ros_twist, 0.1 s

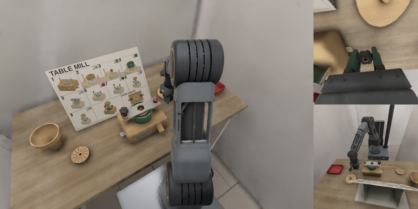R 436 -203 75, 0 0 -100, 6 -100 0, 31. Base. Camera 7 127 662, 56 -33 -76, -51 -86 0

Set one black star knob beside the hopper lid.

twist: {linear: {x: 0.003, y: -0.010, z: -0.157}, angular: {x: 0.00, y: 0.00, z: 0.00}}
gripper: {position: 0.000}
cmd_vel: {linear: {x: 0.000, y: 0.000}, angular: {z: 0.00}}
